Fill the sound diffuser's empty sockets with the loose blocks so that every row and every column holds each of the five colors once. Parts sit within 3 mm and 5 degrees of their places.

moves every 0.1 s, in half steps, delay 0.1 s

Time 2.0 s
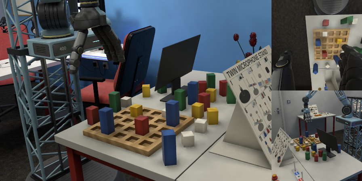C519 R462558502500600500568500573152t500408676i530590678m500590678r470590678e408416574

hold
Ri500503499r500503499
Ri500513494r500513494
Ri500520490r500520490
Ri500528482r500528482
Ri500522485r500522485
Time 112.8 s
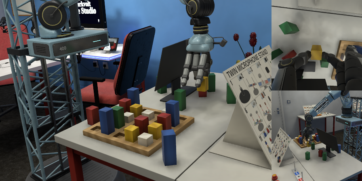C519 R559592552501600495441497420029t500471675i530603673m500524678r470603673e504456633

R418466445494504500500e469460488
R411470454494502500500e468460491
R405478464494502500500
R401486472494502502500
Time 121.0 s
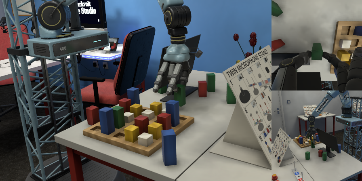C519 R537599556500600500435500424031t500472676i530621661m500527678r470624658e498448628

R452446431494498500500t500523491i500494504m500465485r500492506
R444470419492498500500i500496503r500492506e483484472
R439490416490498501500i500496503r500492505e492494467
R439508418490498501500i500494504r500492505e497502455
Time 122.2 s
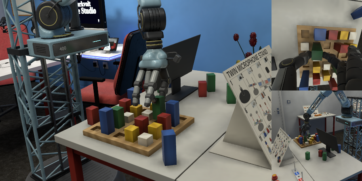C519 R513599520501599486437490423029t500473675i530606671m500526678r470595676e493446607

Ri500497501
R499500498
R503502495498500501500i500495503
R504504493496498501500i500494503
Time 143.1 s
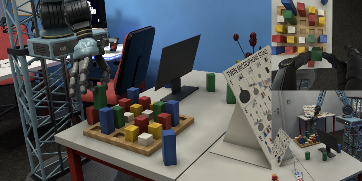C519 R458586519519594471435490425029t500472675i530594677m500525677r470598676e419415579

R481564472499496498500e482546420
R490550486e498536444
R498528501e501520470
Re501508489
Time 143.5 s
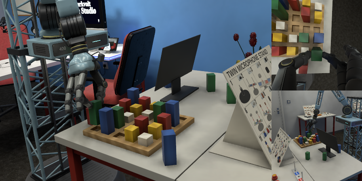C519 R455598513520594471437490423029t500472675i530594677m500525677r470598676e416424564

hold
hold
hold
hold
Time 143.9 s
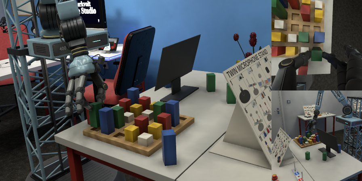C519 R454599513520594471437490423029t500472675i530594677m500525677r470598676e416425562

R499504496499500502500
R498510494
R499512496501500502500
R498508499
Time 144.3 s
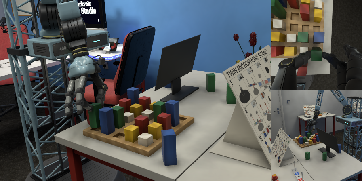C519 R454600513519594471437489423029t500472675i530594677m500525677r470598676e418425562

R501506502
R501504504
R498502507
R499502509
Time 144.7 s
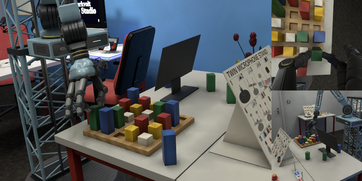C519 R454602513519594471437489423029t500472675i530594677m500525677r470598676e419427560

R501504502506500500500
R502506493513500502500
R502508487517500501500
R502510485517500501500
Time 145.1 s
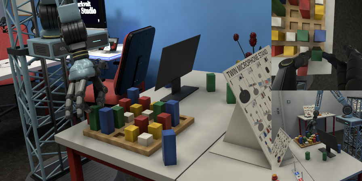C519 R454603513518595475437492423029t500472675i530594677m500525677r470598676e419427560

R500510485513500500500
R501508489509500501500
R501504496
R500502500502500499500
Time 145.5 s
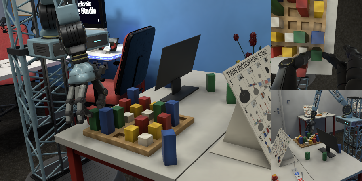C519 R454605511517597484437499422029t500472675i530594677m500525678r470598676e418430556

hold
hold
Rt500517494m500474490
Rt500506498m500491497
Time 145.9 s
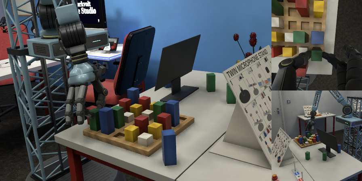C519 R454605511518597485437500422029t500472675i530594677m500525677r470598676e417430556

Rt500499500m500500501
Rm500501500
Rt500499500
Rt500499500m500500499
Rt500497500m500502500
Rt500495500i500510495m500505500r500509495
Rt500494500i500517491m500506500r500515491
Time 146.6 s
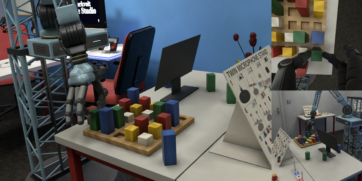C519 R454605511518597485437500422035t500470675i530594677m500528678r470598676e417430556

Rt500497500i500521487m500504500r500519487
R500498500i500519487m500501500r500517487
R500492500i500513490r500513490
R500484500t500498500i500509493m500502500
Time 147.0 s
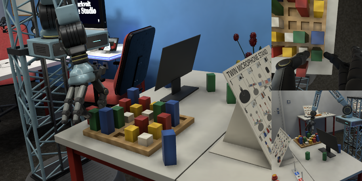C519 R454605511518597485437499422044t500465675i530615665m500533678r470616664e417430556

R501476502501500502500t500497500i500505496m500503500r500504497
R499470509i500503497r500501499
R496470522504500505500
R492472534507502508500i500501499
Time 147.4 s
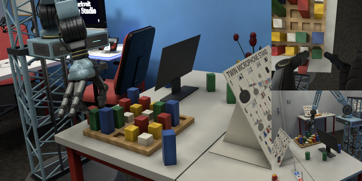C519 R454600511517597485437499422049t500463675i530624658m500535678r470624658e418426560

R489480547509502510500i500504496r500502498
R487488554512502511500
R485496555512502513500i500504496
R489504554510502514500r500503497
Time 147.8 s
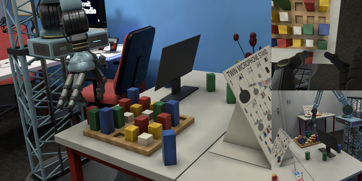C519 R452596521511599491436500423050t500462675i530622659m500535678r470622659e424421569

R490514549510502514500i500503498
R491520540509502510500
R494526527506502506500
R495526516504500505500
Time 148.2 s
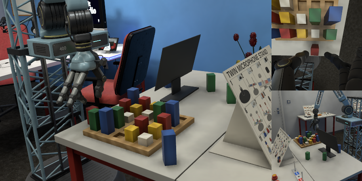C519 R449598531502600498435500424050t500462675i530623658m500536678r470622659e432421573

R499520509
R499514504
R498508501
hold
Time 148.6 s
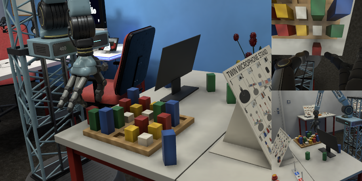C519 R448603534500600500435500424050t500462675i530625657m500536678r470622659e435424570

hold
hold
R500516500500502500500
R500530500500504500500t500501500m500498500r500503498
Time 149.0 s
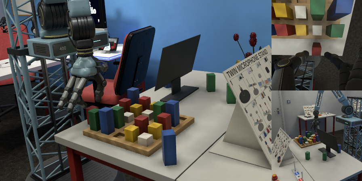C519 R448603533500600500435500424050t500462675i530625657m500536678r470622659e435424570

R502534499t500504500m500495500
R501528502
R501518502500500500500t500504500m500495500
R500510500t500504500m500495500
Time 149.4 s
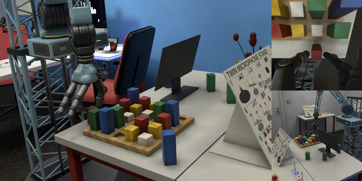C519 R448610534500600500434500425043t500465675i530625657m500531678r470624657e438429564

Rt500504500m500495500
Rt500504500m500495500
Rt500504500m500495500
R500496500t500504500m500500501
